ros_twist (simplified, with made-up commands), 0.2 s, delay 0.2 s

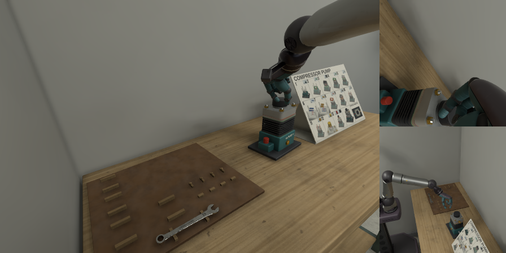R 560 -318 229, -5 -47 -88, 99 -11 0, 13, tips 15 27 124, 15 67 126, 6 43 74, -10 40 66, -22 39 60. Base. Camera 178 225 417, 82 -41 -40, -48 -87 -9

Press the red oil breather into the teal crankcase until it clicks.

twist: {linear: {x: -0.010, y: 0.000, z: 0.017}, angular: {x: 0.07, y: 0.00, z: 0.01}}
gripper: {position: 0.013}
thumb: {thumb_x: 0.000, thumb_y: 0.000, thumb_z: 0.000}
index: {index_x: 0.000, index_y: 0.000, index_z: 0.000}
middle: {middle_x: 0.000, middle_y: 0.000, middle_z: 0.000}
ring: {ring_x: 0.000, ring_y: 0.000, ring_z: 0.000}
little: {little_x: 0.000, little_y: 0.000, little_z: 0.000}
cmd_vel: {linear: {x: 0.000, y: 0.000}, angular: {z: 0.00}}
